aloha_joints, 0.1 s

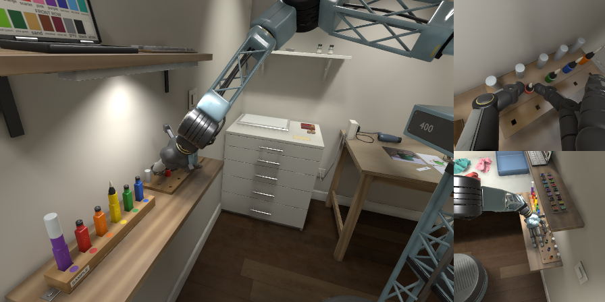R joints 43 73 45 100 55 -60 32, 821 -258 43, 42 -52 -74, -74 -67 6, 17, tips 0 -21 176, 30 116 164, 0 19 178, -30 115 165. Torso joints 694. Base. Camera 643 451 443, -3 -91 -41, -100 0 7
[0.747, 1.270, 0.780, 1.740, 0.952, -1.050, 0.560, 0.11, 0.000, -0.021, 0.176, 0.030, 0.116, 0.164, 0.000, 0.019, 0.178, -0.030, 0.115, 0.165, 0.694, 0.000, 0.000, 0.000]

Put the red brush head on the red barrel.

[0.741, 1.243, 0.792, 1.768, 0.973, -1.066, 0.566, 0.01, 0.000, -0.019, 0.175, 0.030, 0.120, 0.160, 0.000, 0.016, 0.177, -0.030, 0.120, 0.161, 0.694, 0.000, 0.000, 0.000]
